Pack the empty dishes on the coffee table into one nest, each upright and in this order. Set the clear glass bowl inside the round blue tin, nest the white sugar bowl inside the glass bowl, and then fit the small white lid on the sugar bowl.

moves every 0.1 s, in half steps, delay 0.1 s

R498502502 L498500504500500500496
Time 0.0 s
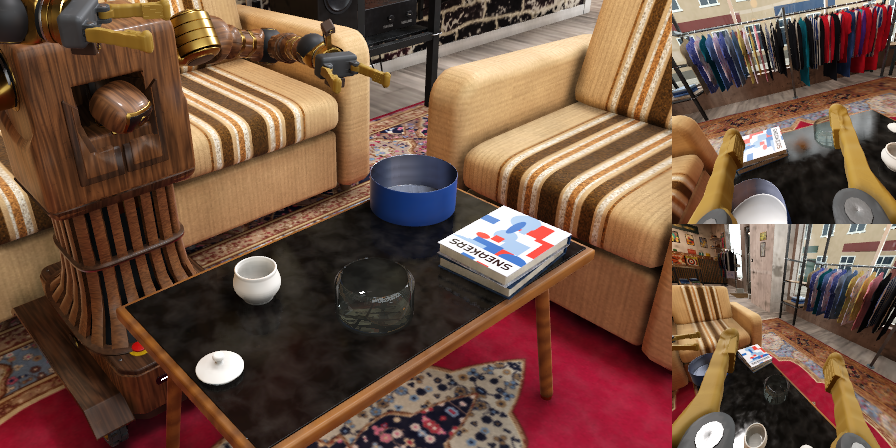C530 R435558497600507499498514401100e304551487 L511609578549507413413492451100e451624694

L504508492502500502500
L510520471508498504491
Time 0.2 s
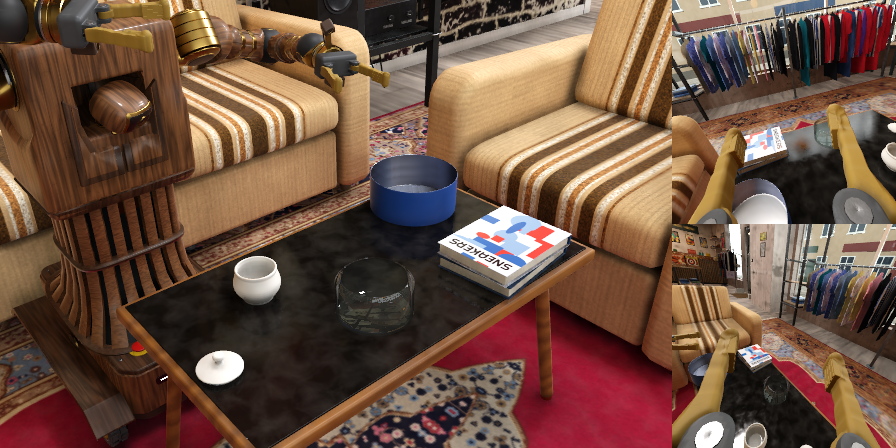C530 R435558497600507499498514401100e304551487 L511609578549508413413492451096e451624694

L521536443514496505500
L525550414523496509491
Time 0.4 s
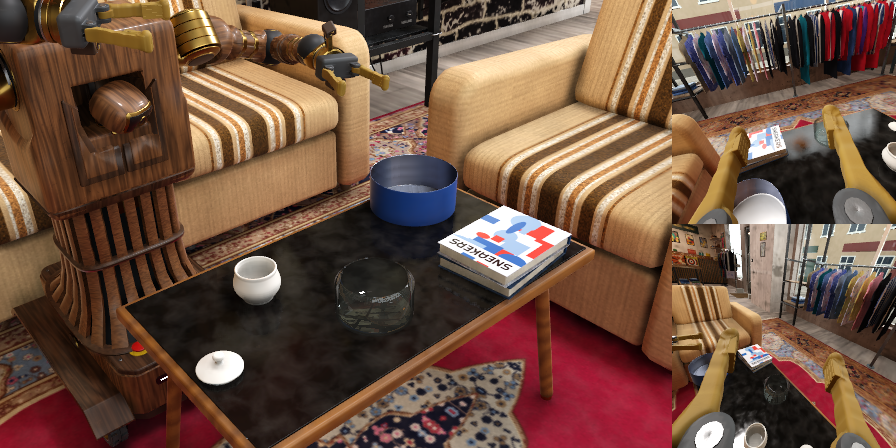C530 R435558497600507499498514401100e304551487 L513612574549511414414492450087e456625691

L522560399527494511500
L512562395529494510500
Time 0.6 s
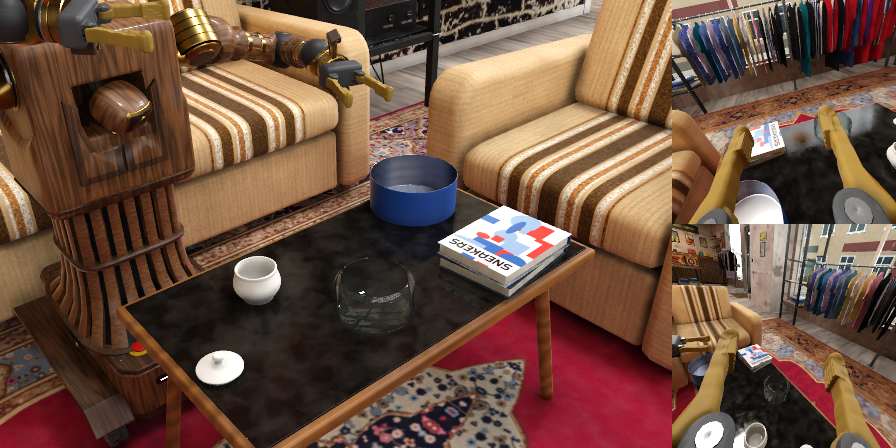C530 R435558497600507498497514401100e304551487 L515616565550519415415493449078e466623685

L507560407527492511491
L508556419527490509500e620278385
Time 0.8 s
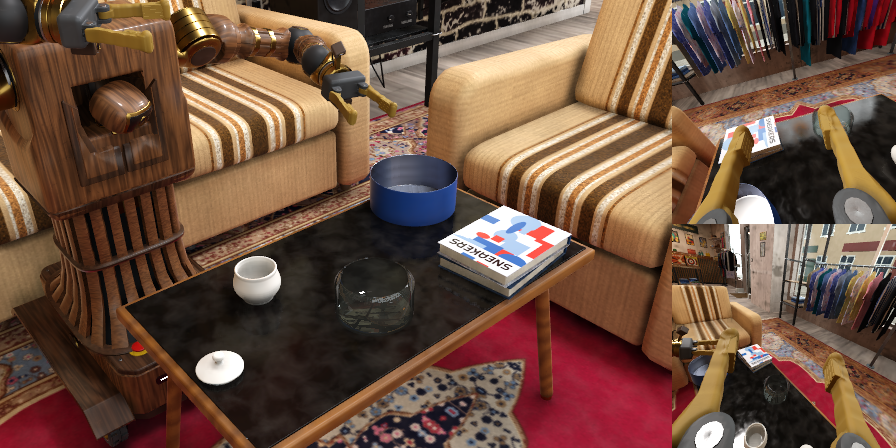C530 R435558497600507498497514401100e304551487 L515621556550526418416495447069e476615678

L512552425525492509500e598264360
L511552419525494509491
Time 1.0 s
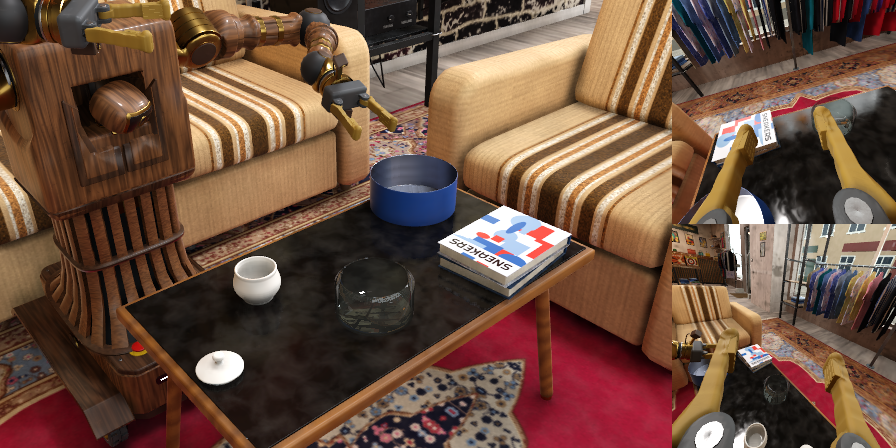C530 R435558497600507498497514401100e304551487 L517626550553533422418497443069e484598670

L511558403525496511500
L512566389529494512491
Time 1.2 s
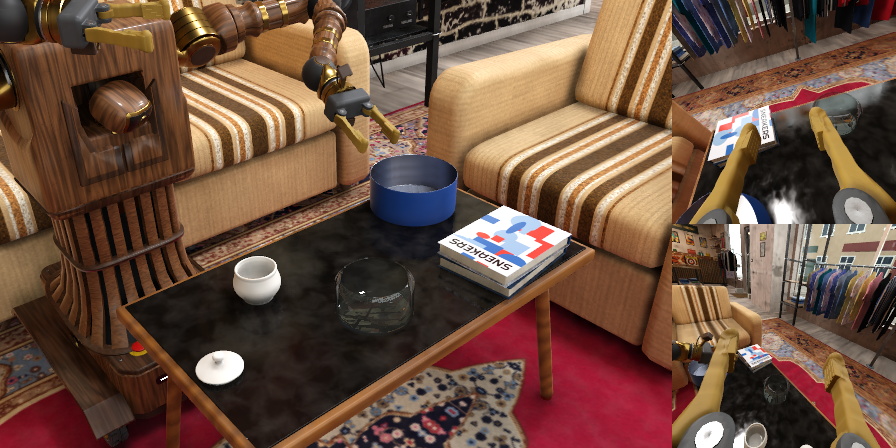C530 R435558497600507498497514401100e304551487 L518630543553540425418499442060e489583657

L513572381531492514500
L513574379531492514500
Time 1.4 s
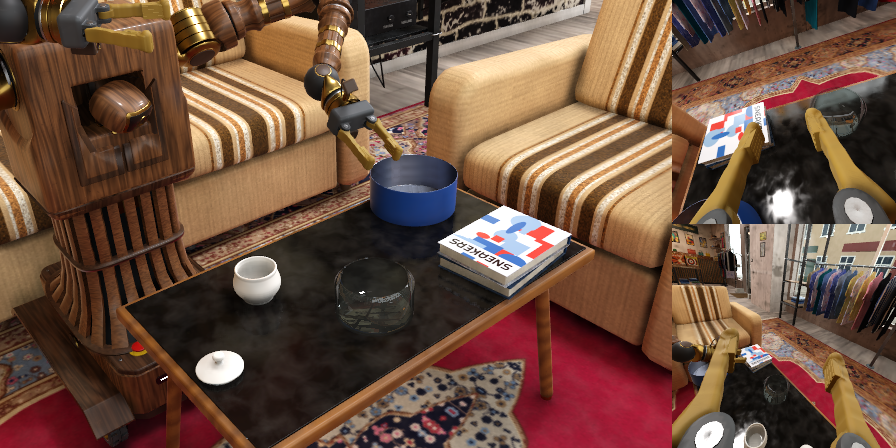C530 R435558497600507498497514401100e304551487 L520635533553548430420501440051e492574640

L511576381531492514500
L512580387531492514500
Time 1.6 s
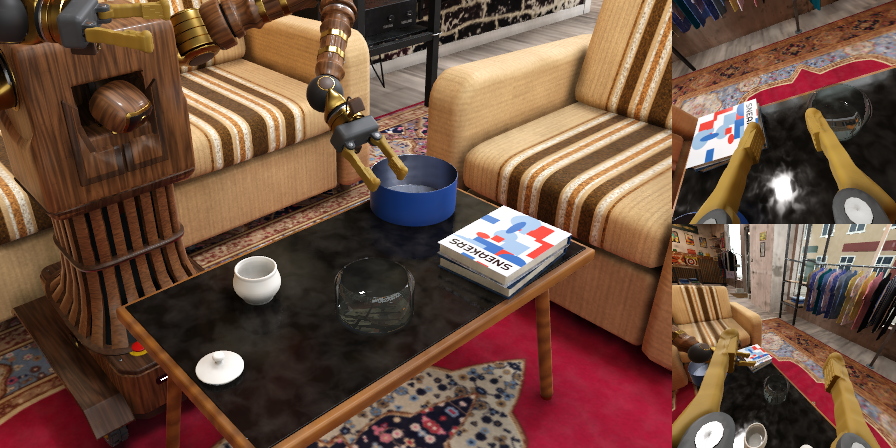C530 R435558497600507498497514401100e304551487 L521641523552556436421503439051e492570624

L512586393531492514500
L509588405529492512489
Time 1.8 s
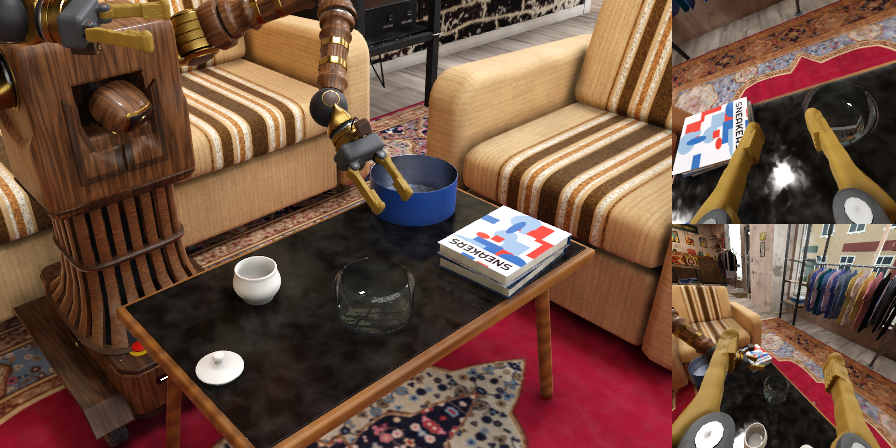C530 R435558497600507498497514401100e304551487 L523648514552563442422506437051e490568608

L504580428523494511500
L499562450516496507500
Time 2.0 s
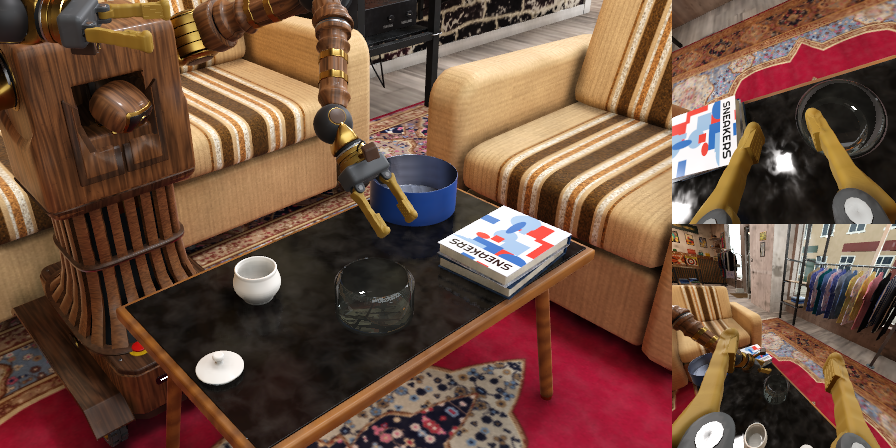C530 R435558497600507498497515401100e304551487 L524655506551569448423509436051e486569595

L499538476
L498520492
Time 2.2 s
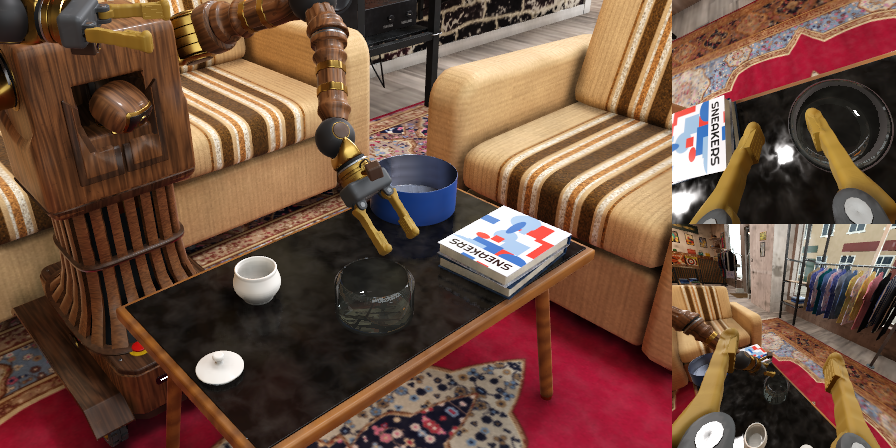C530 R435558497600507498497514401100e304551487 L524659503550572451424510436051e483571589

hold
hold
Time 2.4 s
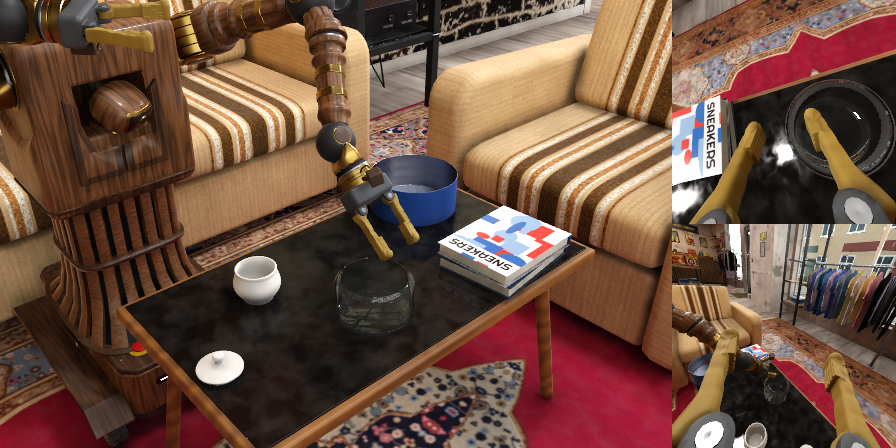C530 R435558497600507499498514401100e304551487 L524659503550572451424510436040e483571588

hold
hold
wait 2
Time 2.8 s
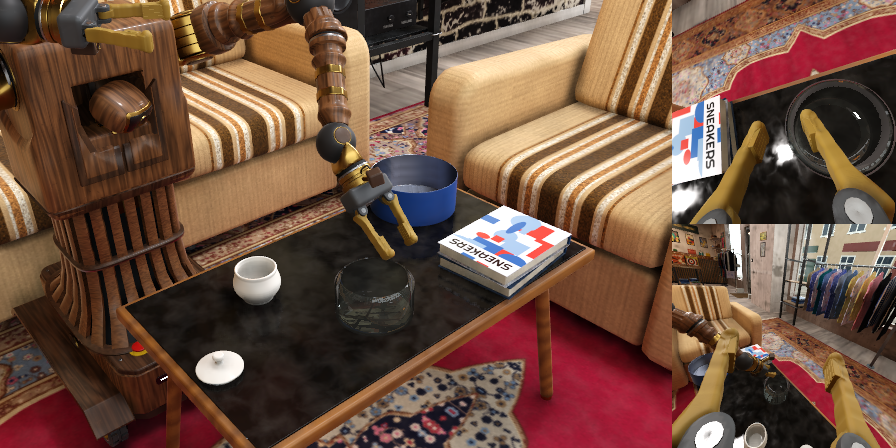C530 R435558497600507499498514401100e304551487 L524659503550572451424510436040e483571588

hold
L496504506
hold
L494504506
hold
L496504506
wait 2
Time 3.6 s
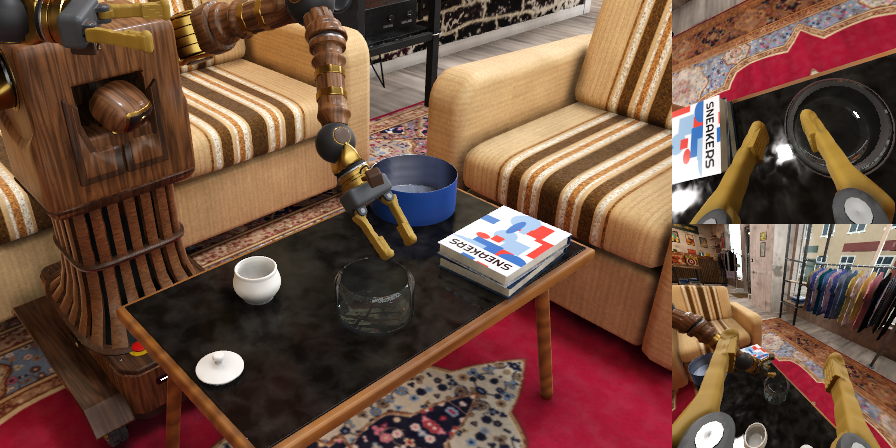C530 R435558497600507499498514401100e304551487 L524659503550572451424510436040e483571588

L500520506
L502536504
L506560504
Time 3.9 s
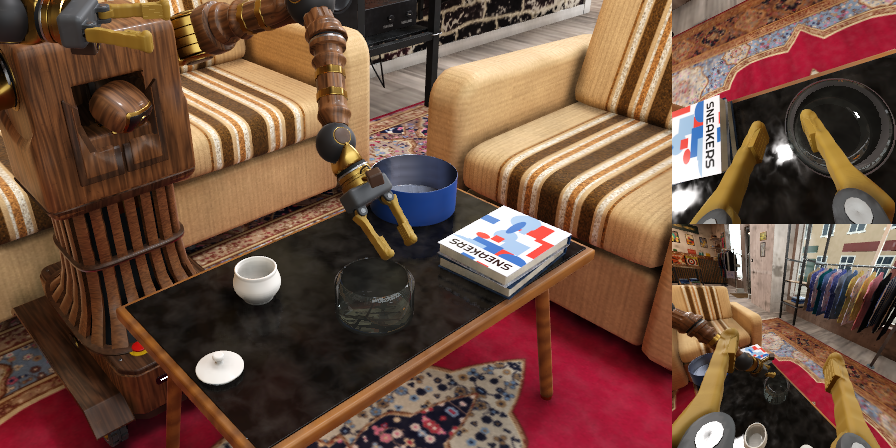C530 R435558497600507499498514401100e304551487 L524660503550572451424510436040e484573588

L508572502
L506572506
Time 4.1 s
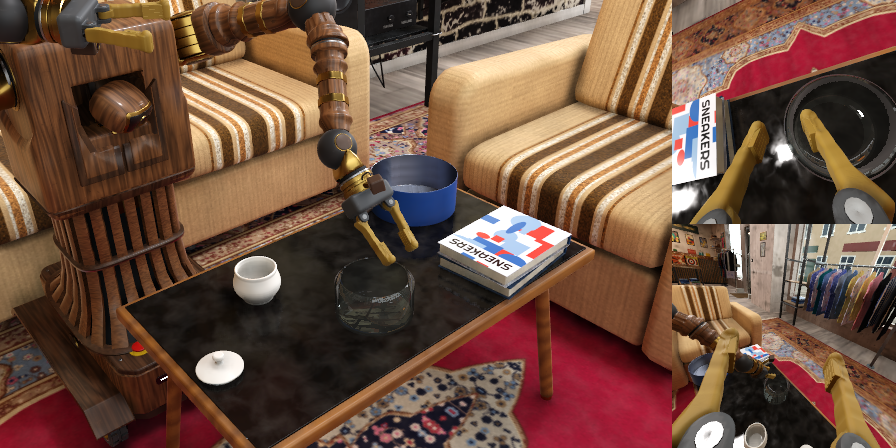C530 R435558497600507499498514401100e304551487 L525665503550572452424510436040e485578587

L504558506
L502534506500500500500
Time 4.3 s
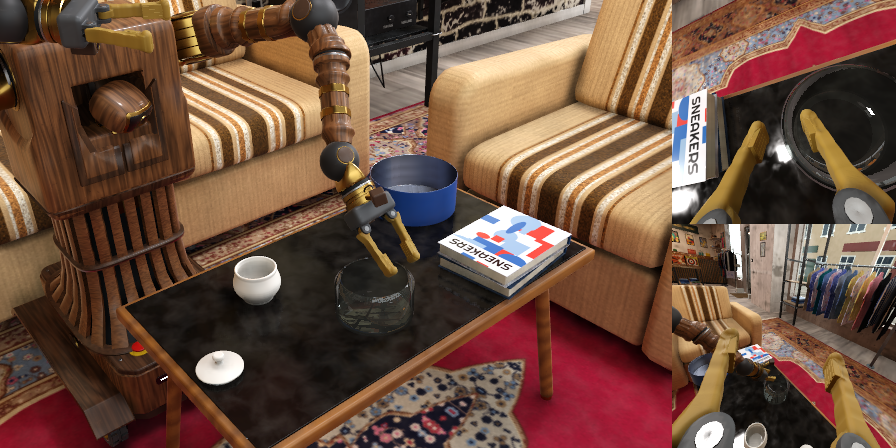C530 R435558497600507499498515401100e304551487 L526671503550572452424510436040e485582586

L500518506
hold
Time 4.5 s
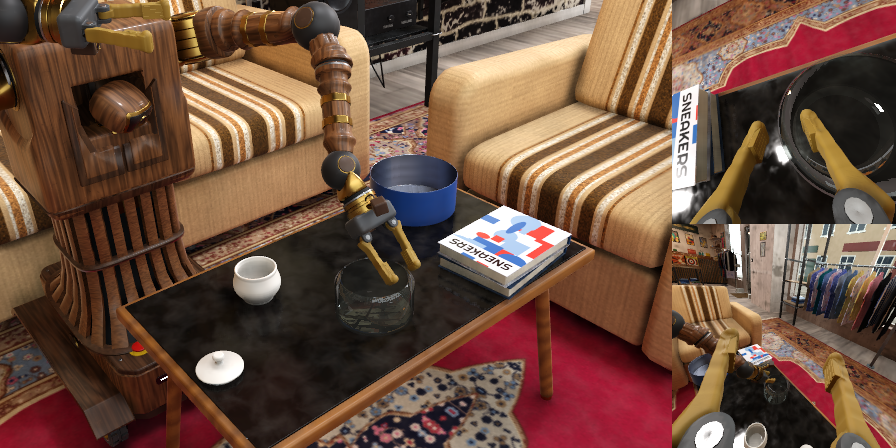C530 R435558497600507499498514401100e304551487 L526674503550572452424510436040e486584586

L496504506500500500460
hold
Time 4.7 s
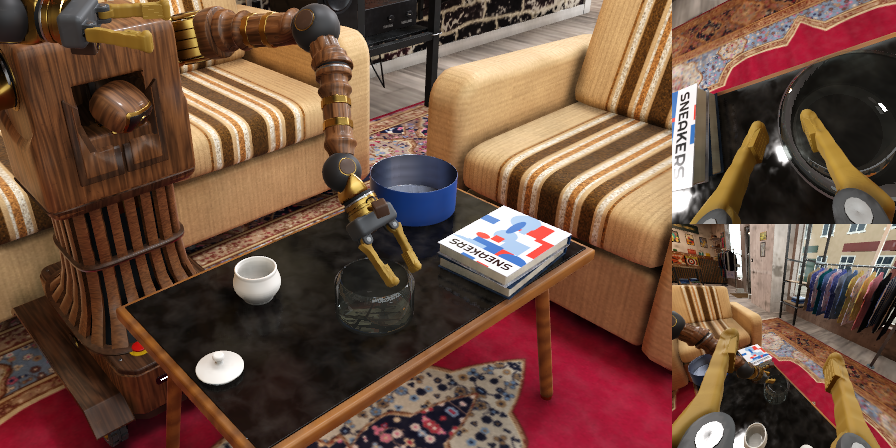C530 R435558497600507499498514401100e304551487 L526674503550572452424510436040e486584586

hold
hold
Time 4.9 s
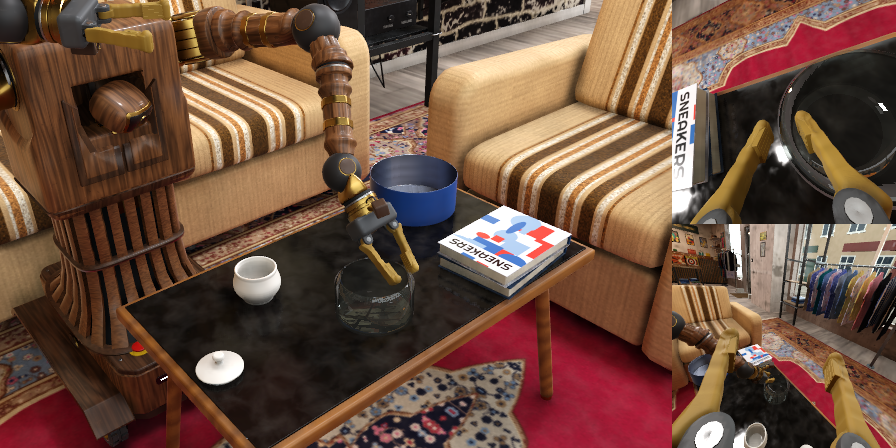C530 R435558497600507499498514401100e304551487 L526674503550572452424509436010e486584586

hold
hold
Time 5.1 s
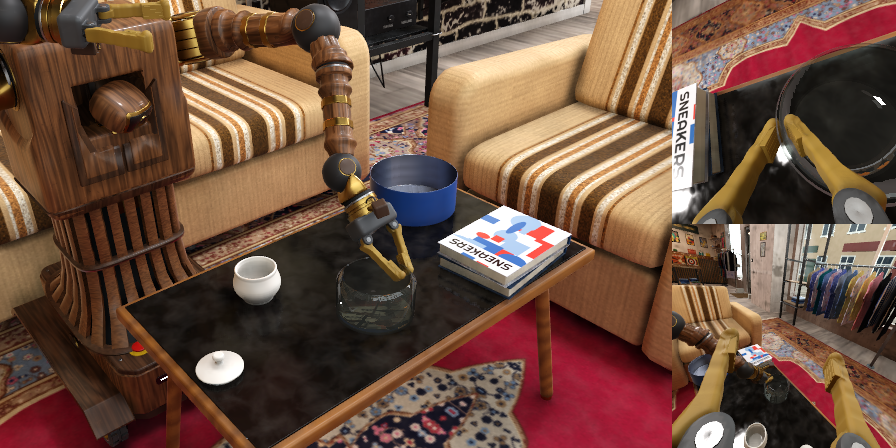C530 R435558497600507499498514401100e304551487 L526674503550572452424510436003e486584586

hold
hold
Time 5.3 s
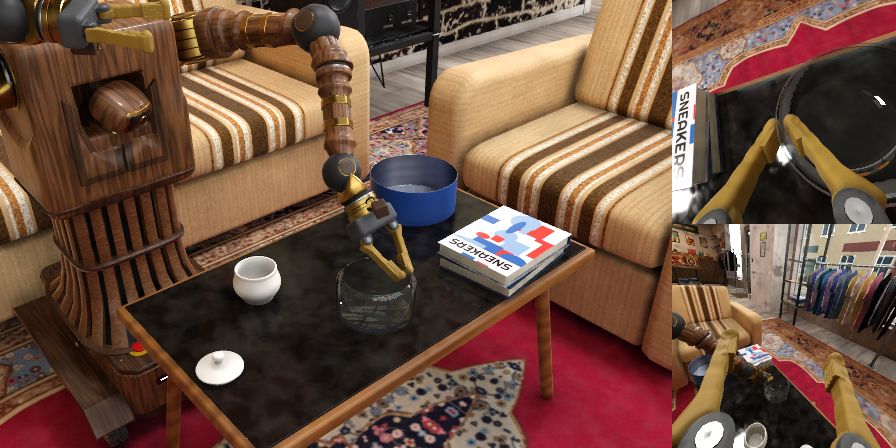C530 R435558497600507499498514401100e304551487 L526674503550572452424510436003e486584585

hold
hold
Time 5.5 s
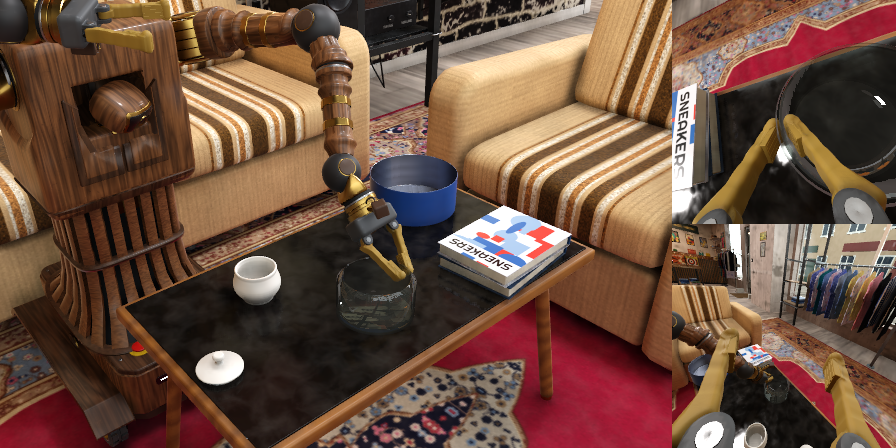C530 R435558497600507499498514401100e304551487 L526674503550572452424510436003e486584585

L496500506
hold
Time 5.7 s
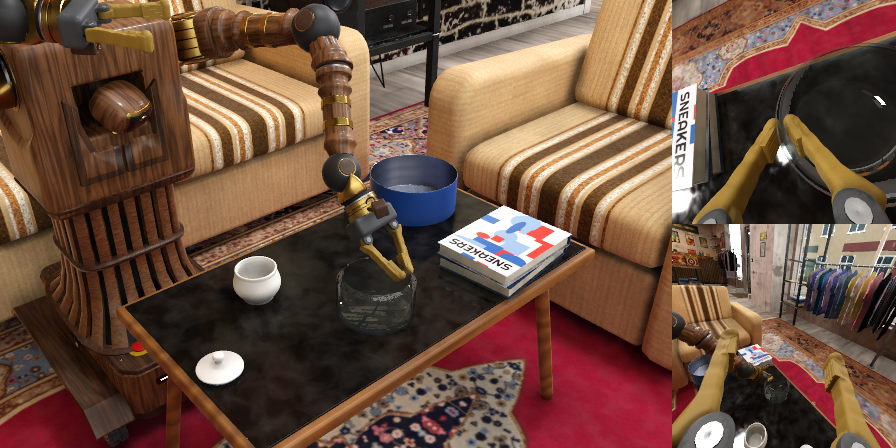C530 R435558497600507499498514401100e304551487 L526674503550572452424510436003e486584585

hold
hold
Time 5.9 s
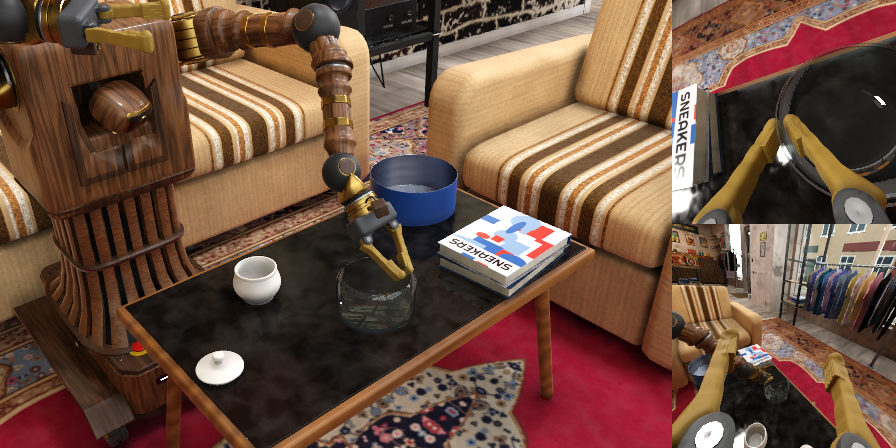C530 R435558497600507499498514401100e304551487 L526674503550572452424510436003e486584586

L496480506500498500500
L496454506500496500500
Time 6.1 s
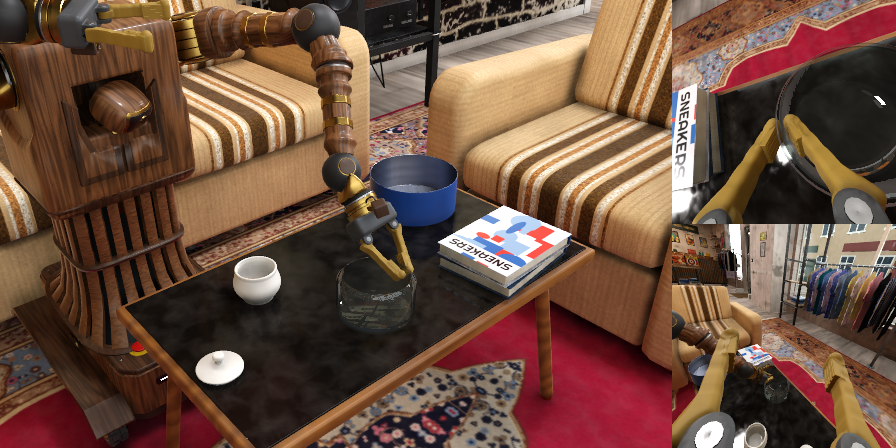C530 R435558497600507499498515401100e304551487 L526674503550572452424510436003e486583586

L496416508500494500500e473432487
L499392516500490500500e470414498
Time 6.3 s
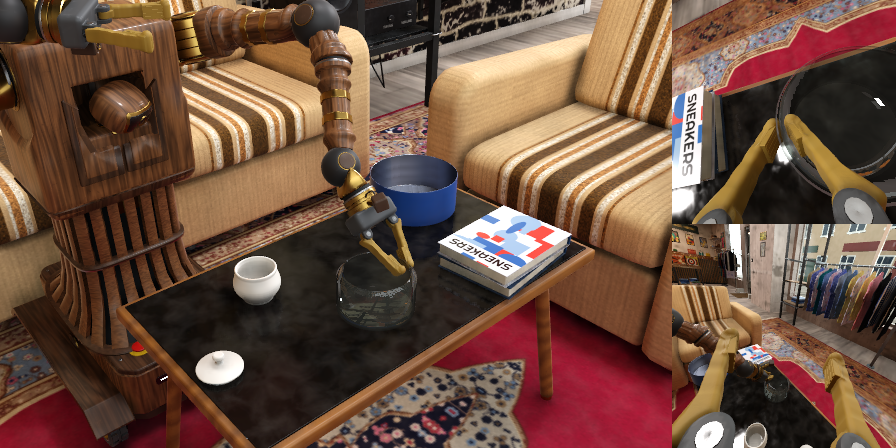C530 R435558497600507499498514401100e304551487 L526668503551572452425510435009e485578586

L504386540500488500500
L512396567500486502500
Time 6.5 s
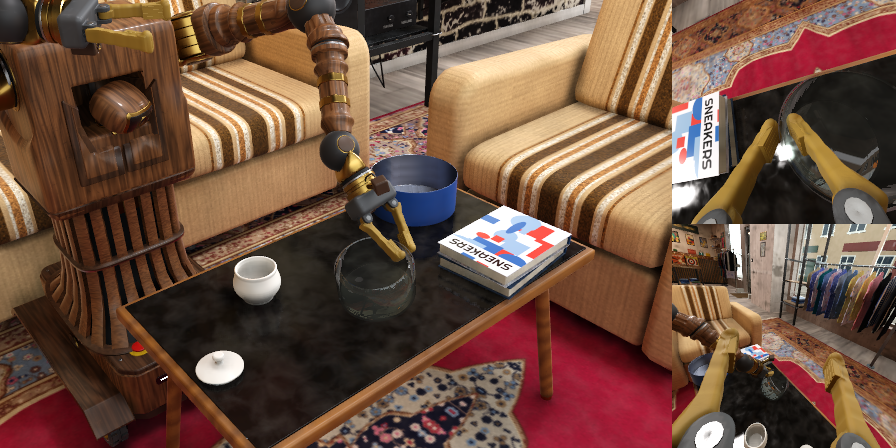C530 R435558497600507499498515401100e304551487 L526658504552571454427510433009e483570588

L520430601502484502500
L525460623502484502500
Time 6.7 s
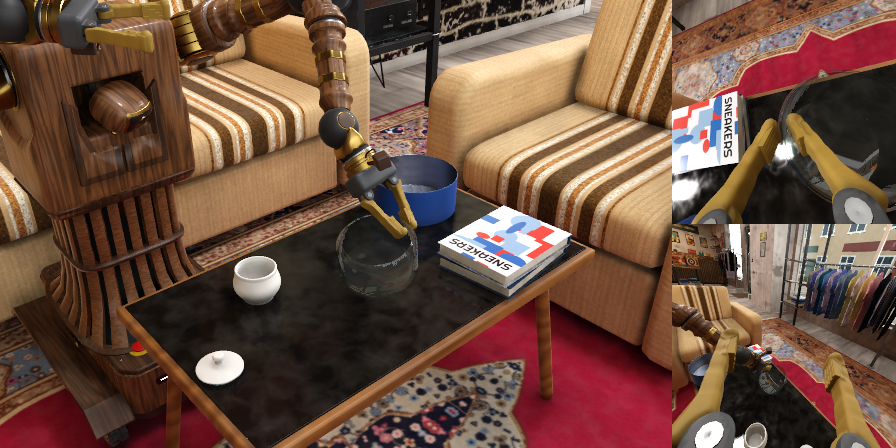C530 R435558497600507499498514401100e304551487 L528650511554572456429509430009e483563594

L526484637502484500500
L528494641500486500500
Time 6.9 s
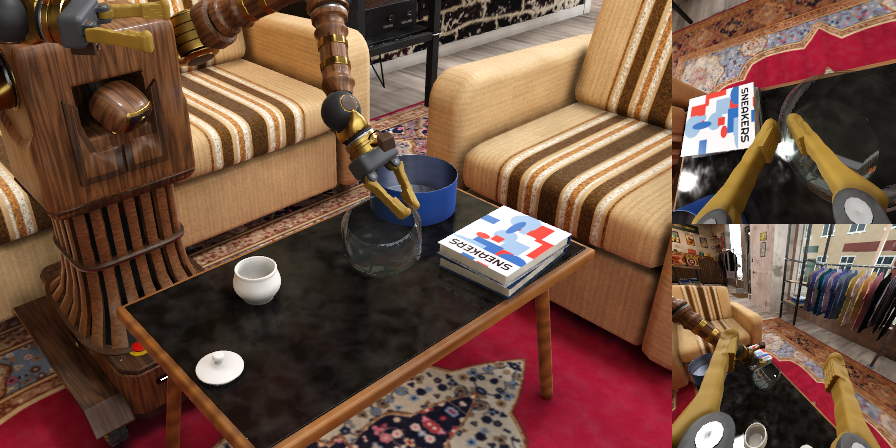C530 R435558497600507499498515401100e304551487 L530648521556572458433510427009e485561603

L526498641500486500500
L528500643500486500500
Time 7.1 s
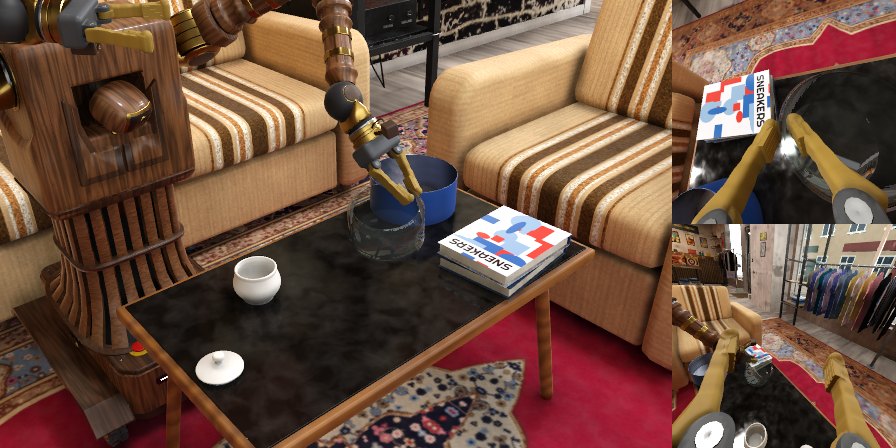C530 R435558497600507499498514401100e304551487 L533647532557572460435510425007e487560613

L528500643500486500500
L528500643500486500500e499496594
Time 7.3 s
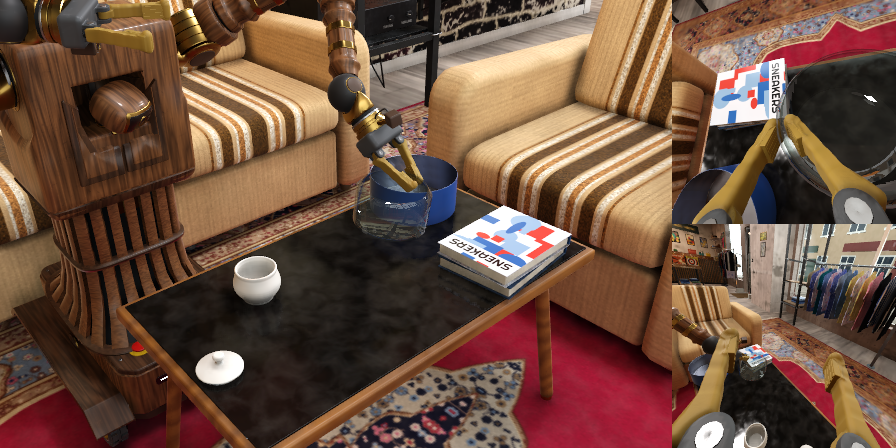C530 R435558497600507499498515401100e304551487 L535647544559571462438510422003e488560623

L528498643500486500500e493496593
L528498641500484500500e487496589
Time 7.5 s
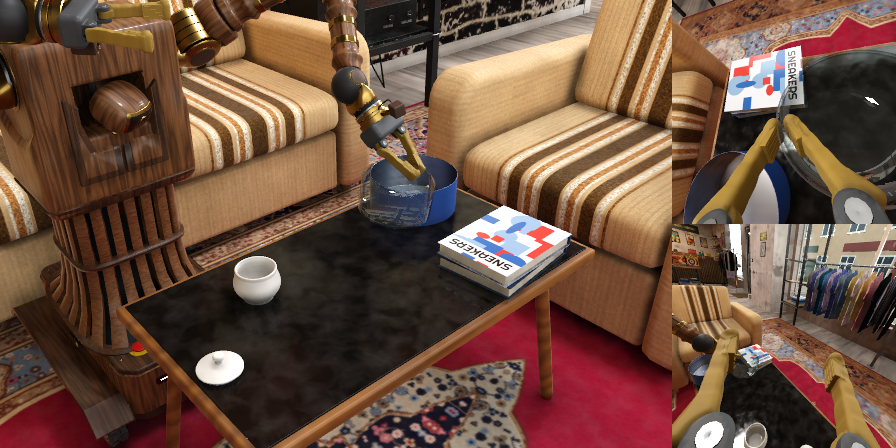C530 R435558497600507499498515401100e304551487 L538646555560571464441510420003e487560633

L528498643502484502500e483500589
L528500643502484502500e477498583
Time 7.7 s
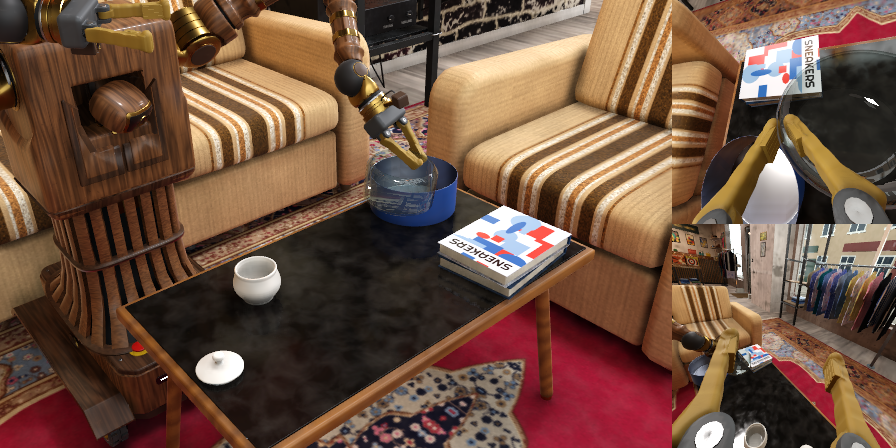C530 R435558497600507499498514401100e304551487 L540646566562571467444510418003e486561643

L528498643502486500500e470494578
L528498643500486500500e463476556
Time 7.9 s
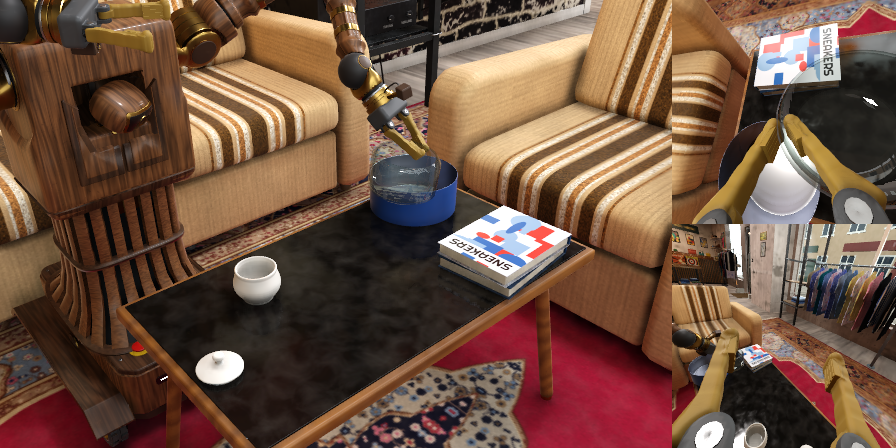C530 R435558497600507499498514401100e304551487 L542646577562572469447510416003e484562652

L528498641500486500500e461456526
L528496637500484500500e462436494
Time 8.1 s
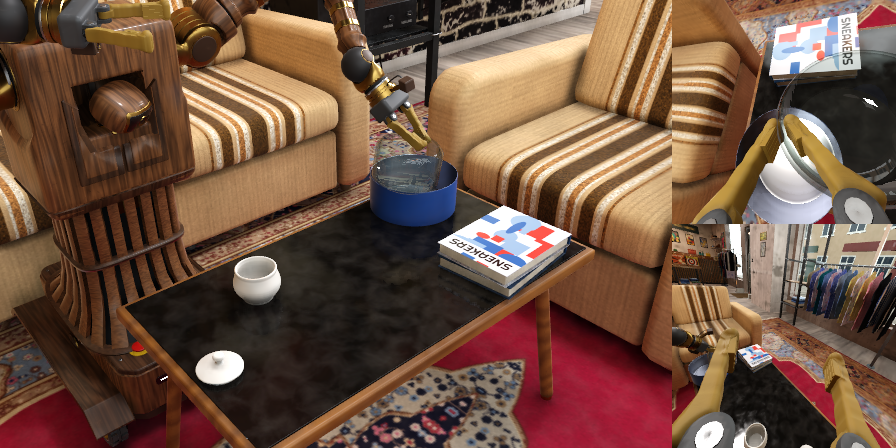C530 R435558497600507499498514401100e304551487 L545646588563572471450509414003e480560658

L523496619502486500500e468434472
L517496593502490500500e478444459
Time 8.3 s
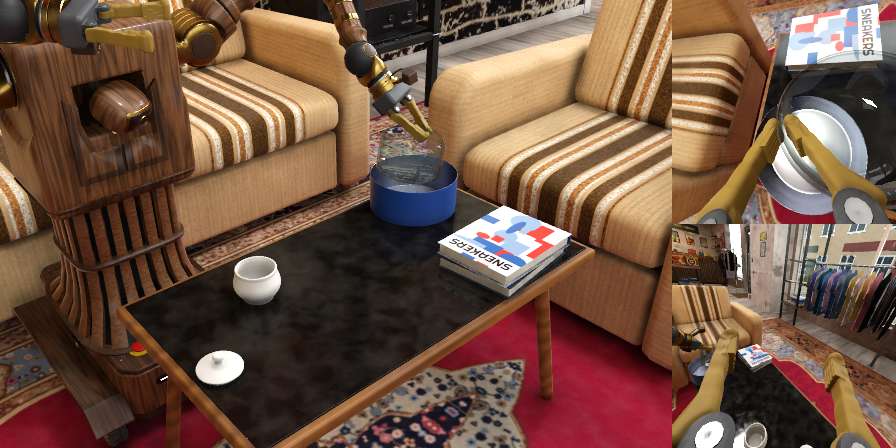C530 R435558497600507499498514401100e304551487 L547646599564572474453509412003e477555658

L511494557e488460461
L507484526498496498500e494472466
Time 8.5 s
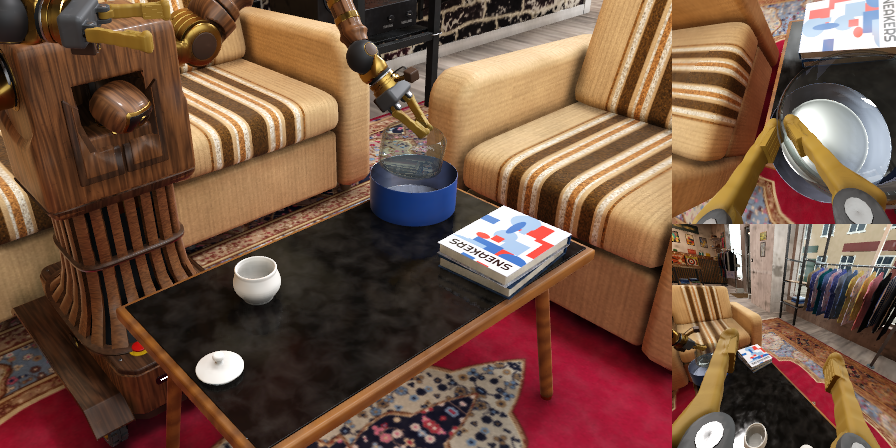C530 R435558497600507499498515401100e304551487 L547647605564573476455510411003e475553657

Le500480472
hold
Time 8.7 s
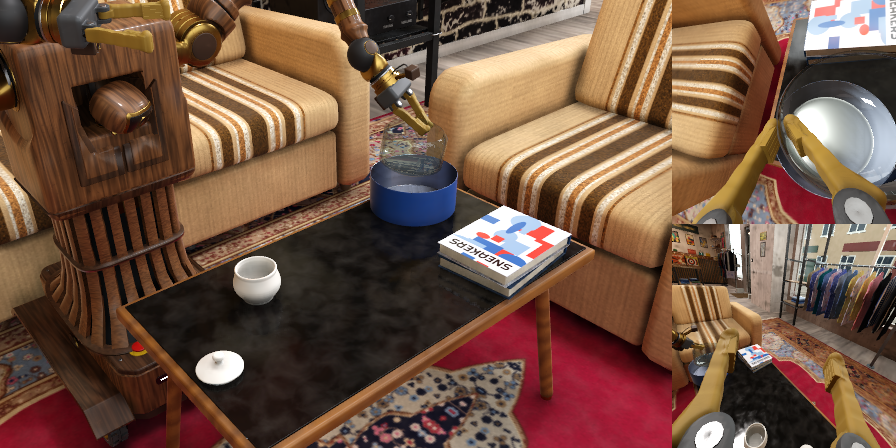C530 R435558497600507499498514401100e304551487 L548647606564573477456511411003e475552657

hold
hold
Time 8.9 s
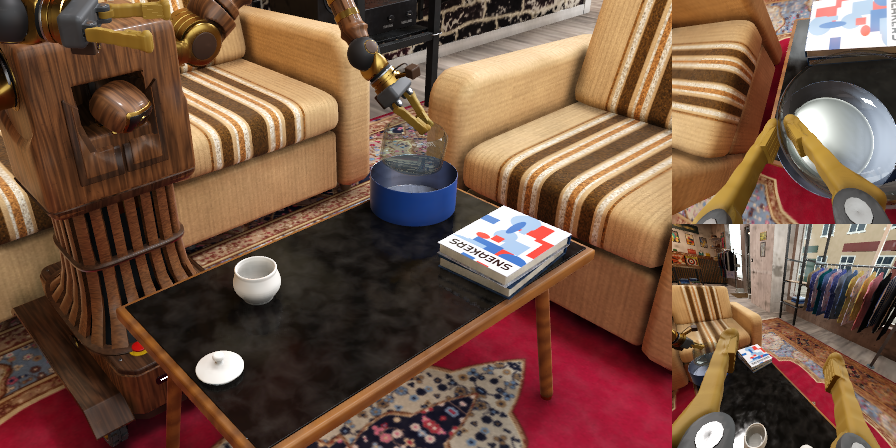C530 R435558497600507499498514401100e304551487 L548646606564573477456511411003e475552657

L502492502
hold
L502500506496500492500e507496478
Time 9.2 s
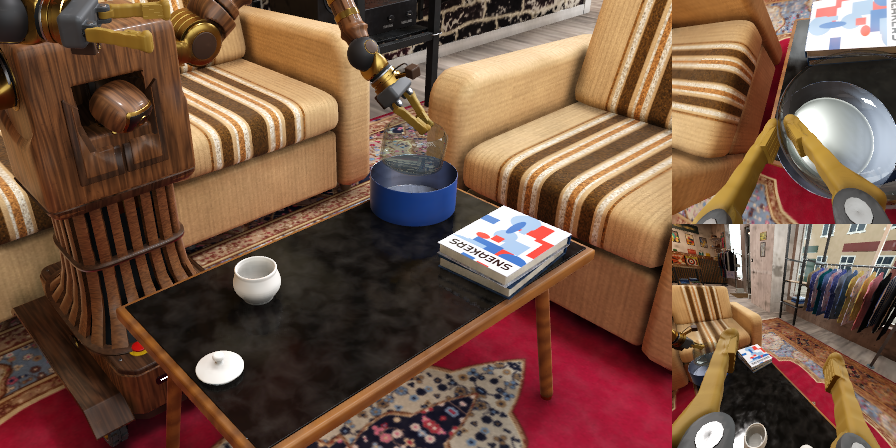C530 R435558497600507499498514401100e304551487 L548646606564573477456511411003e475552657

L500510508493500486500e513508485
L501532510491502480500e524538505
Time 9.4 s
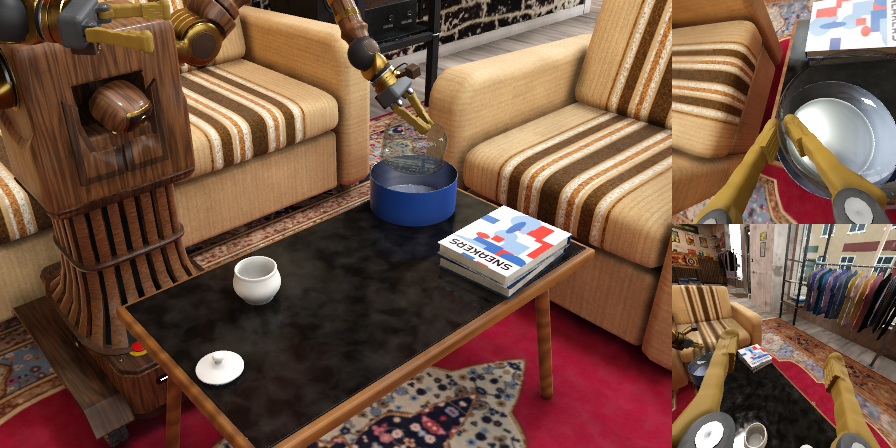C530 R435558497600507499498515401100e304551487 L548646606566571476456511411003e475553657

L499558510491502478500e535566518
L496582508491502484500e545580510
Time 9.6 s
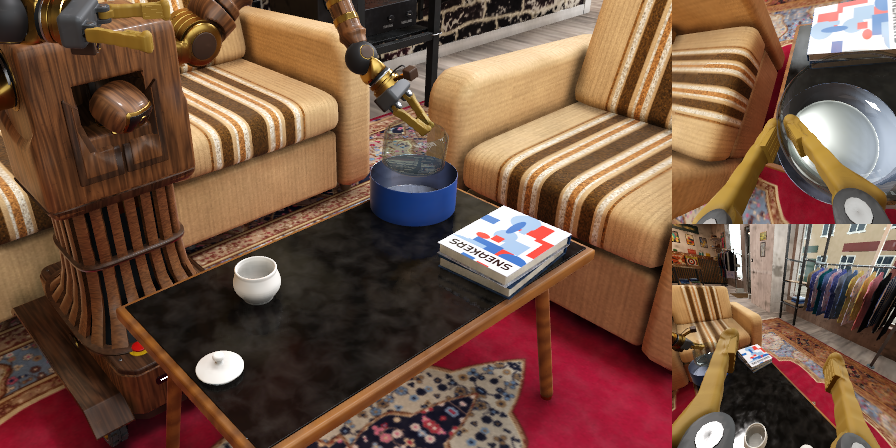C530 R435558497600507499498515401100e304551487 L548649606570567474456511411003e477557660

L496594506e549576487
L494600508e550564465
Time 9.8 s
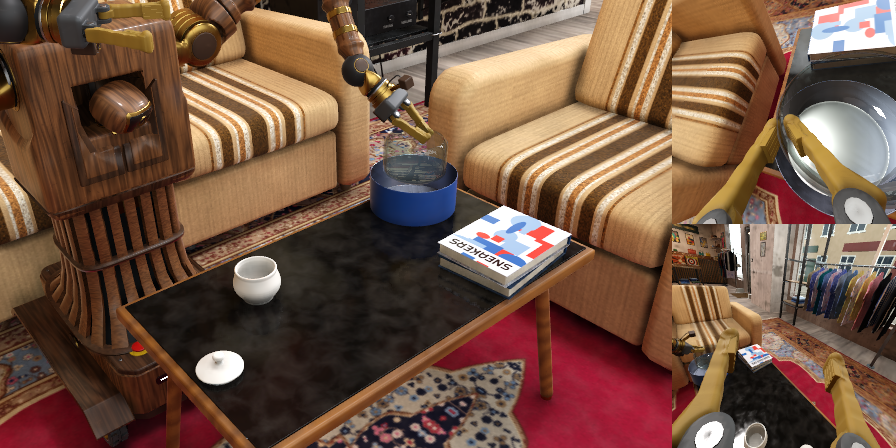C530 R435558497600507499498514401100e304551487 L549655606573563472456511411003e481565661

L496592506e544554461
L496574506500500500500e534546468
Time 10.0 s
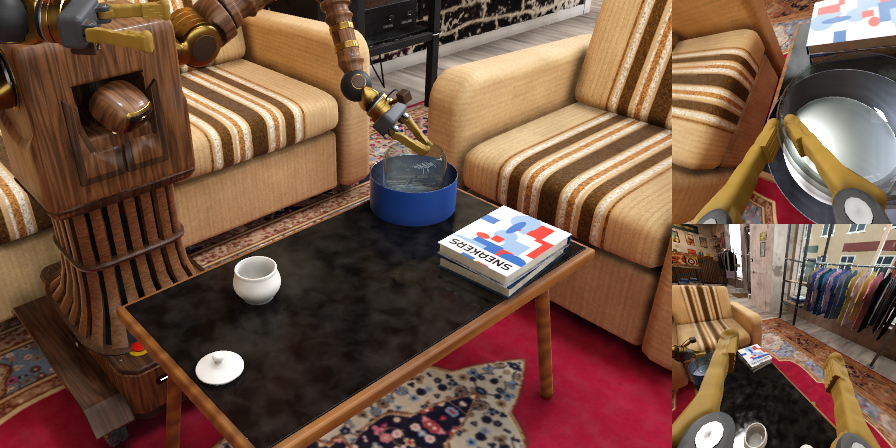C530 R435558497600507499498514401100e304551487 L549664606573562472456511411003e484570659

L496552504
L496530504
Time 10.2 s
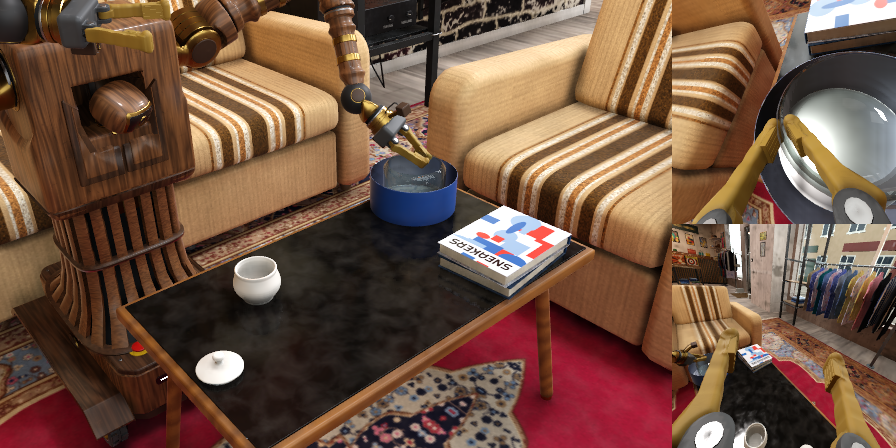C530 R435558497600507499498514401100e304551487 L549670607573562472456511411003e486574658

hold
hold
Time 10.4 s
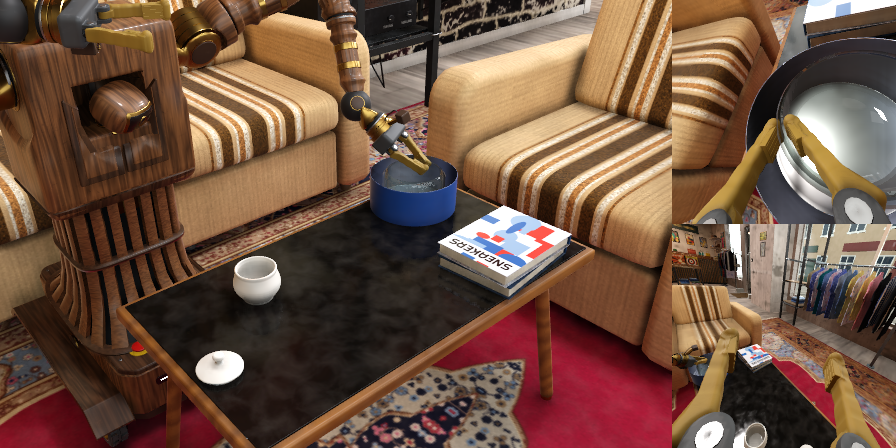C530 R435558497600507499498514401100e304551487 L548672607573562472456511411003e487576658

hold
hold
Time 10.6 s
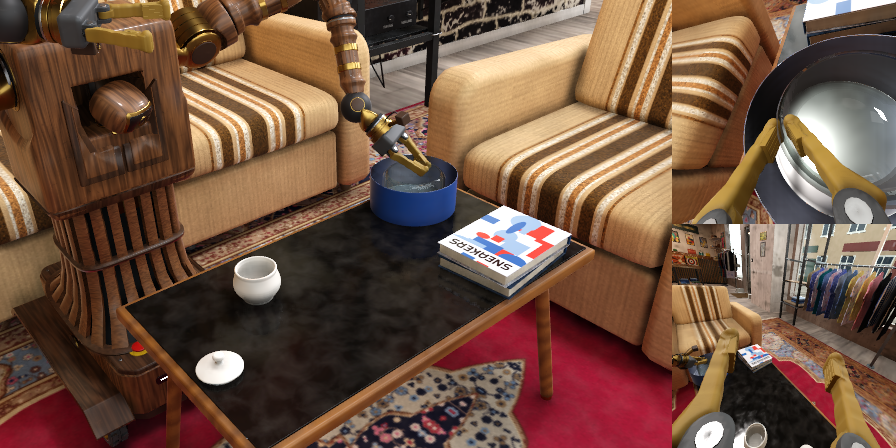C530 R435558497600507499498514401100e304551487 L548672607573562472456511411003e487576658

L498500504500500500514
hold
hold
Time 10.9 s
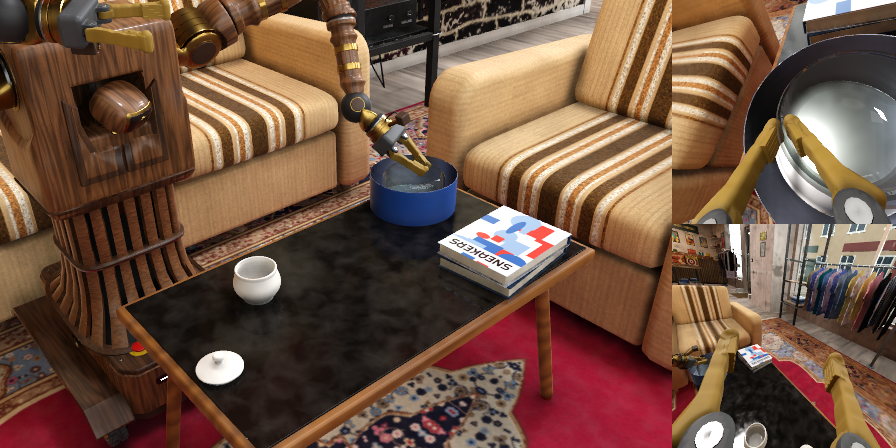C530 R435558497600507499498514401100e304551487 L548672607573562472456512411008e487576658

hold
L496488502
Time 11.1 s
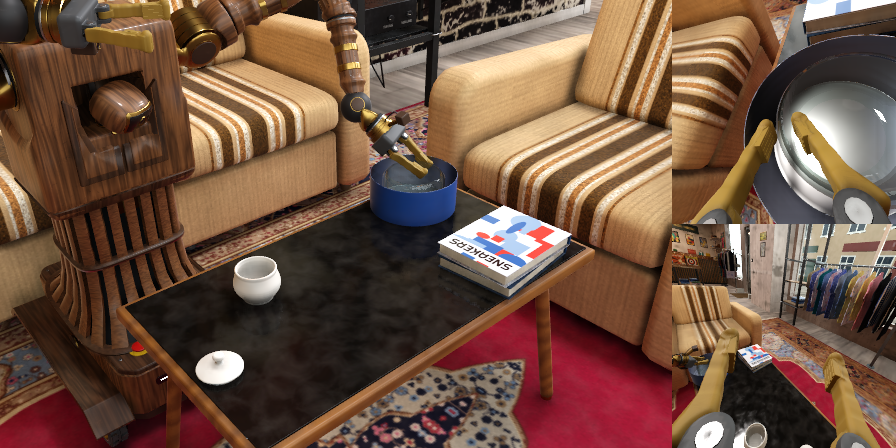C530 R435558497600507499498514401100e304551487 L548672607573562472456512411020e487576658

L494466496
L489436489500502500500
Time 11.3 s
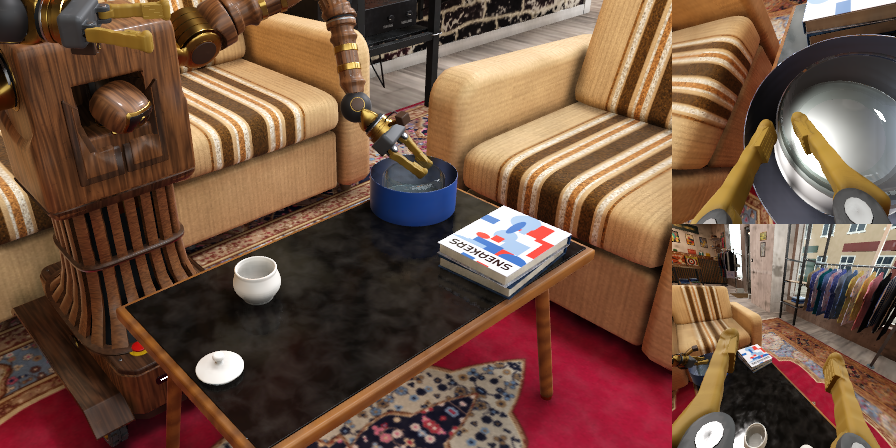C530 R435558497600507499498514401100e304551487 L548672606573562472456511411020e486574658

L483408481
L464410464500504504500
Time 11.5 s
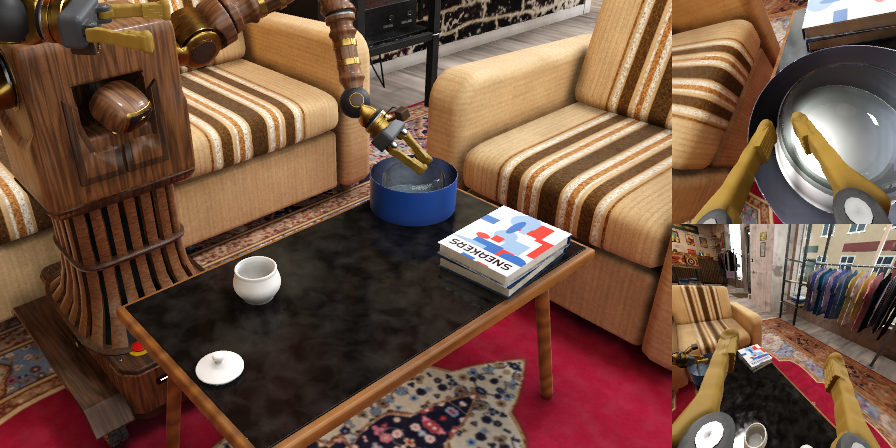C530 R435558497600507499498514401100e304551487 L547666605573562472456511411020e484567657

L436438437500508508500e480414431
L413472417501510512500e493438418
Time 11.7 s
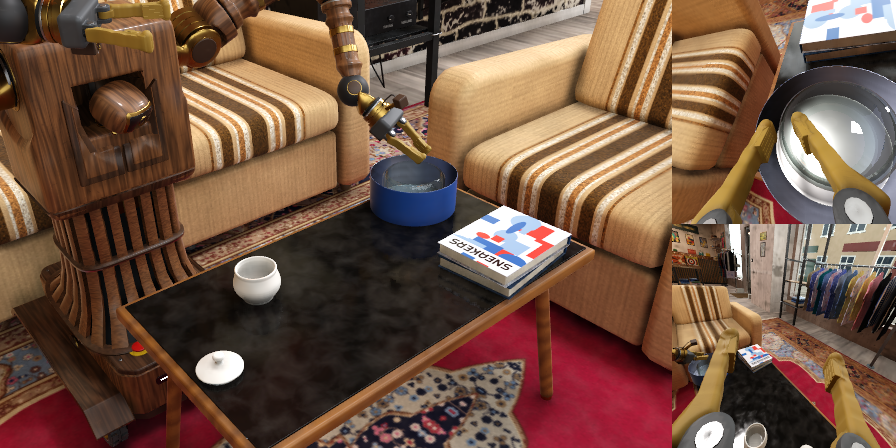C530 R435558497600507499498514401100e304551487 L545658602572563471455511411020e482560653

L402494403501512514500e503456408
L398502400501512514500e507466405
